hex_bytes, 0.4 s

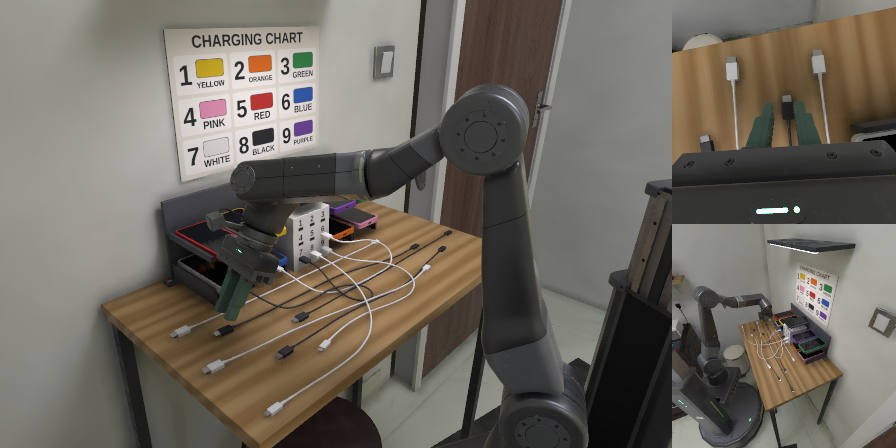R -180 486 712, -37 87 -33, -67 0 74, 23. Camera 1384, 1 41 91, 100 -2 0

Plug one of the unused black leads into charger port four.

747823923800800800CAE
